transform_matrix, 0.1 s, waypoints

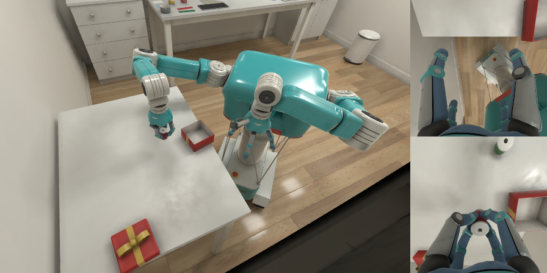R 472 -352 839, 0 -1 -100, -11 99 -1, 11, tips 0 -9 123, 12 0 122, 0 16 123, -13 0 123. L 418 -36 888, 0 0 -100, 0 -100 0, 126, tips 0 73 123, 73 0 123, 0 -73 123, -73 0 123. Camera 903 -53 1432, -62 -19 -77, -35 94 5
right matrix: -0.994 -0.105 -0.005 0.472 -0.105 0.994 -0.013 -0.352 0.006 -0.013 -1.000 0.839; gripper: 0.011; thumb: 0.000 -0.009 0.123; index: 0.012 0.000 0.122; middle: 0.000 0.016 0.123; ring: -0.013 0.000 0.123
left matrix: 1.000 0.000 -0.003 0.418 0.000 -1.000 0.000 -0.036 -0.003 0.000 -1.000 0.888; gripper: 0.126; thumb: 0.000 0.073 0.123; index: 0.073 0.000 0.123; middle: 0.000 -0.073 0.123; ring: -0.073 0.000 0.123

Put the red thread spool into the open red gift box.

right matrix: -0.995 -0.095 -0.007 0.416 -0.095 0.995 -0.010 -0.303 0.008 -0.010 -1.000 0.839; gripper: 0.000; thumb: 0.000 0.003 0.116; index: -0.002 0.001 0.115; middle: 0.000 -0.003 0.112; ring: 0.003 0.001 0.114
left matrix: 1.000 0.000 -0.001 0.418 0.000 -1.000 0.000 -0.036 -0.001 0.000 -1.000 0.888
